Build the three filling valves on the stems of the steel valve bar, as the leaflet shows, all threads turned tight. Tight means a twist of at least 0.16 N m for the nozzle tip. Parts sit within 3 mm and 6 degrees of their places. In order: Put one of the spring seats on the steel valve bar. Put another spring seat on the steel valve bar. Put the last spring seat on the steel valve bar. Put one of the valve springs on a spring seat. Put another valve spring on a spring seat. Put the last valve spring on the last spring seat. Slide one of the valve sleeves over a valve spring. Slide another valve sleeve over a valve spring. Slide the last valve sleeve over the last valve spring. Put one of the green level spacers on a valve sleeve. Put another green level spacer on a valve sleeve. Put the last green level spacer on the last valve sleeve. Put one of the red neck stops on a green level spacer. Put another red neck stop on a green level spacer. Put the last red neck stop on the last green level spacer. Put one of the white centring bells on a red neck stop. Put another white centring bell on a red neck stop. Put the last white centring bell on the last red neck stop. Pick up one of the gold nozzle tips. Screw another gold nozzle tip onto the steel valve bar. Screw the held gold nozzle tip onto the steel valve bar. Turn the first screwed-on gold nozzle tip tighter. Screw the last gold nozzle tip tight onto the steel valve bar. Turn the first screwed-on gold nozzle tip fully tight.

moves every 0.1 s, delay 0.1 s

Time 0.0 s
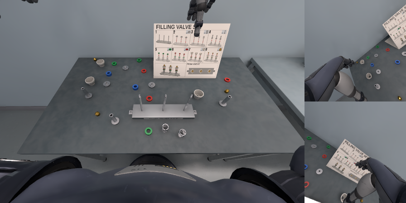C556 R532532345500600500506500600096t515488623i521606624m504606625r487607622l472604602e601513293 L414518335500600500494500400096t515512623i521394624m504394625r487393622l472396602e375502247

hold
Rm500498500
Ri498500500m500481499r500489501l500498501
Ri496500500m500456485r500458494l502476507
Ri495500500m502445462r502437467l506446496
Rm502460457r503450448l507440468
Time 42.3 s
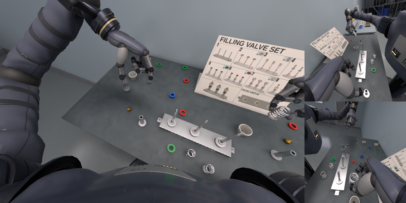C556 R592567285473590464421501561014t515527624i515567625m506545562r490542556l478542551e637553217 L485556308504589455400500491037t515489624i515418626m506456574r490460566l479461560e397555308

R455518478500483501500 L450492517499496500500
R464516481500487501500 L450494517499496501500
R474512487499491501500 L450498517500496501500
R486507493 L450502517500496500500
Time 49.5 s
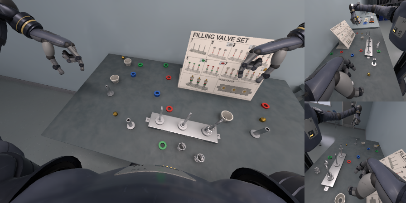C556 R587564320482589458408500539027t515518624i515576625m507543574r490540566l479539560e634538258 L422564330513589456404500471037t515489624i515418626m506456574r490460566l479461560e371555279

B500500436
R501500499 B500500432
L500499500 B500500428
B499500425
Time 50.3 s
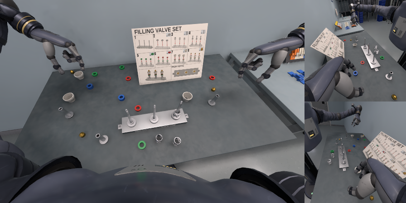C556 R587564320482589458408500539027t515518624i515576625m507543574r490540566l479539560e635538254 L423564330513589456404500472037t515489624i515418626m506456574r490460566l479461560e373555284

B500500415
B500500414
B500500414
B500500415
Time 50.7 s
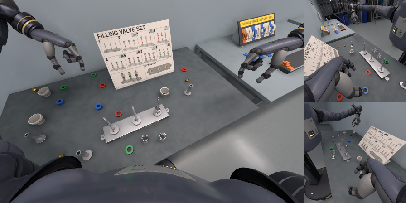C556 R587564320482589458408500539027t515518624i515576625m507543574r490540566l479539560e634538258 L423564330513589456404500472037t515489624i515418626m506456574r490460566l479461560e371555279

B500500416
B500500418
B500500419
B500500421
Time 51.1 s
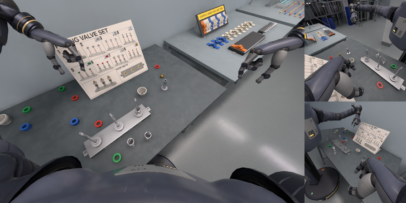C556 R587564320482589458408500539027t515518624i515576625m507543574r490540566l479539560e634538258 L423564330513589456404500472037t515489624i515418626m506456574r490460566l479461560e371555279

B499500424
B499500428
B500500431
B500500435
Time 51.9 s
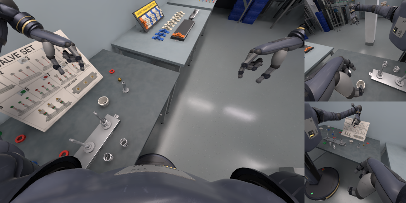C556 R587564320482589458408500539027t515518624i515576625m507543574r490540566l479539560e635538255 L423564330513589456404500472037t515489624i515418626m506456574r490460566l479461560e372555282

B500500460
R499500501 B500500465
B500500471
B500500478
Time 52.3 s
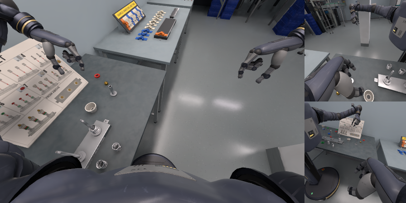C556 R587564320482589458408500539027t515518624i515576625m507543574r490540566l479539560e634538258 L423564330513589456404500472037t515489624i515418626m506456574r490460566l479461560e371555279

L499500499 B500500484
R498499500 L498500499 B500500490
B499500496
B492500499
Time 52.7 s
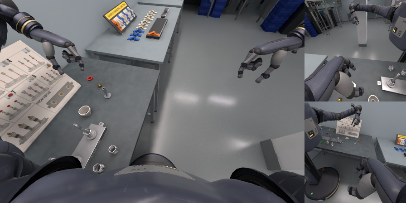C556 R587564320482589458408500539027t515518624i515576625m507543574r490540566l479539560e634538258 L422564330513589456404500472037t515489624i515418626m506456574r490460566l479461560e371555279

R500500500 B478500501
B463500501
B451500500
R500497493 B445500500
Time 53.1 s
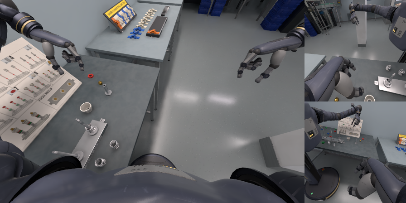C556 R587564320482589458408500539027t515518624i515576625m507543574r490540566l479539560e634537256 L422564329513589456404500472037t515489624i515418626m506456574r490460566l479461560e371555277

B443500500
B447500500
B455500500
B468500500
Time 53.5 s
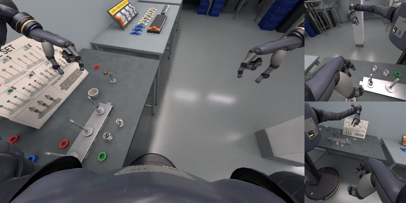C556 R587564320482589459408500539027t515518624i515576625m507543574r490540566l479539560e634538257 L422563330513589457404500472037t515489624i515418626m506456574r490460566l479461560e371555278

B483500500
B495500503
B500500510
B501500520
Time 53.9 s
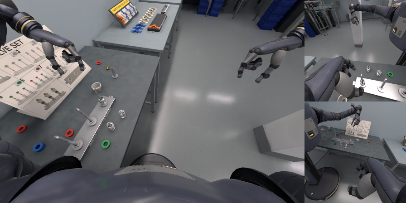C556 R587564320482589459408500539027t515518624i515576625m507543574r490540566l479539560e634538259 L422563330513589457404500471037t515489624i515418626m506456574r490460566l479461560e371555280

B501500530
R498498497 B500500538
R498499499 L498499498 B500500546
B500500553
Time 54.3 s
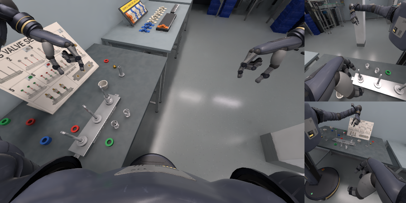C556 R587564320482589459408500539027t515518624i515576625m507543574r490540566l479539560e633538261 L422564330513589456404500472037t515489624i515418626m506456574r490460566l479461560e370555277

B500500560
R499500501 B500500566
B500500571
L498500499 B500500575
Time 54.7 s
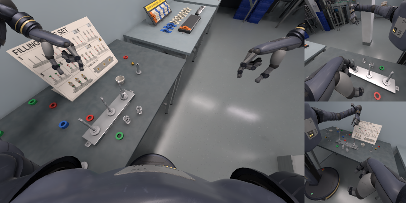C556 R587564320482589458408500539027t515518624i515576625m507543574r490540566l479539560e633538262 L422563330513589456404500472037t515489624i515418626m506456574r490460566l479461560e369555275

B500500578
R500500500 B500500581
B500500582
L500500499 B500500581
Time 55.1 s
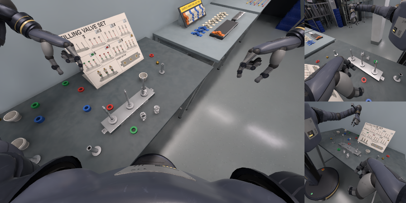C556 R587564320482589458408500539027t515518624i515576625m507543574r490540566l479539560e634538258 L422564329513589456404500471037t515489624i515418626m506456574r490460566l479461560e371555279

B500500580
B500500578
B500500574
B500500569
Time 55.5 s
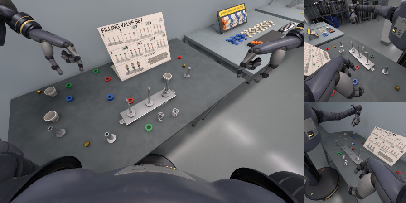C556 R587564320482589458408500539027t515518624i515576625m507543574r490540566l479539560e634538259 L422564329513589456404500471037t515489624i515418626m506456574r490460566l479461560e371555279

B500500564
B500500558
R501500499 L501500500 B500500551
B500500543
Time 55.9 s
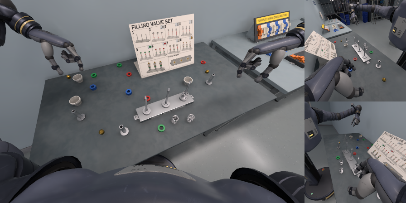C556 R587564320482589458408500539027t515518624i515576625m507543574r490540566l479539560e634538259 L422564329513589456404500471037t515489624i515418626m506456574r490460566l479461560e371555279

B500500534
L501499500 B500500525
R501500499 B500500516
R502500499 L502500501
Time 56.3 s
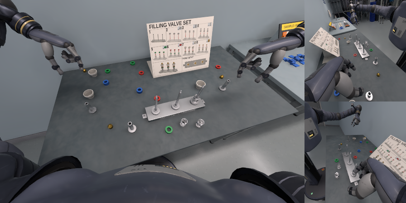C556 R587564320482589458408500539027t515518624i515576625m507543574r490540566l479539560e634538259 L422564330513589456404500471037t515489624i515418626m506456574r490460566l479461560e371555278

hold
hold
hold
hold
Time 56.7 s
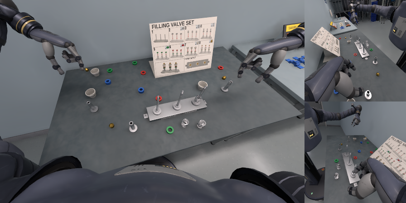C556 R587564320482589458408500539027t515518624i515576625m507543574r490540566l479539560e634538258 L422564330513589456404500471037t515489624i515418626m506456574r490460566l479461560e371555279

hold
L511500497500498500500t500495500i500504500
L525500493500496500500
L537500489500495500500t500495500i500505500
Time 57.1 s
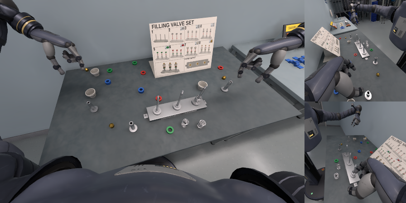C556 R587564320482589458408500539027t515518624i515576625m507543574r490540566l479539560e634538258 L426564329514589457405500470033t515487624i515420626m506456574r490460566l479461560e371556279

L545500487500493500500t500499500i500502500
L549501486500492500500t500495499i501506499m500500499r500500499l500500499
L550501486500492499500t500498500i500501500m499500500r500500501l501500500
L550501486500493499500t500497500i500504500m500500499r500499500e506500510
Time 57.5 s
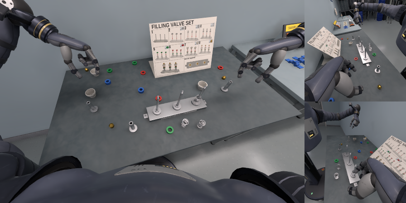C556 R587564320482589458408500539027t515518624i515576625m507543574r490540566l479539560e634538258 L445564324518589458408499460026t515482624i515426625m506456574r490460565l478461559e372557280

L550501486500492500500t499501500i499498500m500500501r500500501l500500501e507499512
L551500486500492500500i500499500e509501516
L551500486500492499500m500500501e512500519
L550501486501492499500
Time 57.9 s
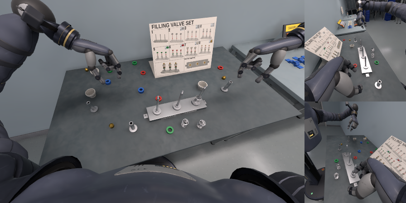C556 R587564320482589458408500539027t515518624i515576625m507543574r490540566l479539560e634538258 L467564318522589460413499450027t515482624i515424625m506456574r490460566l479461560e376556288

L550502486501492500500
L549505486500492500500
L549508487500492499500
L548514487500492499500
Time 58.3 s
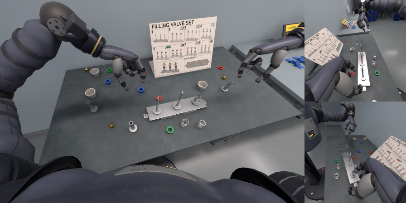C556 R587564320482589458408500539027t515518624i515576625m507543574r490540566l479539560e634538258 L489566312527589463420499441027t515483624i515424626m506456574r490460566l478461560e387556299

L546518487500491500500
L544523487500491500500
L541528488501491499500
L538533489501492499500
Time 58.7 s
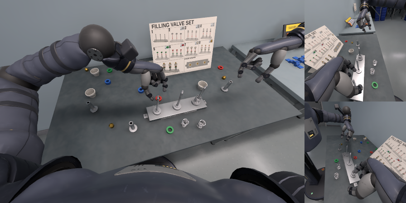C556 R587564320482589458408500539027t515518624i515576625m507543574r490540566l479539560e634538258 L507573307530589466427499432027t515483624i515424626m506456574r490460566l478461560e398557308

L536536490500492500500
L533539491500492500500
L532540491501492500500
L531541491501492500500
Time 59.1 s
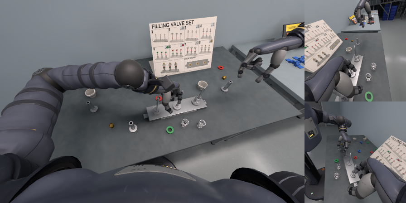C556 R587564320482589458408500539027t515518624i515576625m507543574r490540566l479539560e634538258 L523588303535589470435500424027t515483624i515424626m506456574r490460566l478461560e413566314

L530539492500492500500e534527501
L524531494500493500500
L516522495501495500500
L508512497
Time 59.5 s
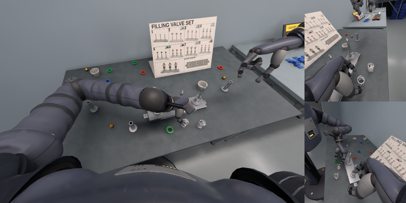C556 R587564320482589458408500539027t515518624i515576625m507543574r490540566l479539560e634538258 L536604299538589474443500418027t515483624i515424626m506456574r490460566l478461560e427578315

L502504499
hold
hold
hold
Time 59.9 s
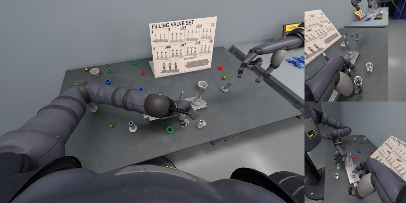C556 R587564320482589458408500539027t515518624i515576625m507543574r490540566l479539560e634538258 L538607299538589475445501416027t515483624i515424626m506456574r490460566l478461560e430581315

hold
L500510500
L500519501499500501500i500501500
L499522501t500495500i500505499m500500499r500500499l500500499
L499519500t500498501i499502500m500500499
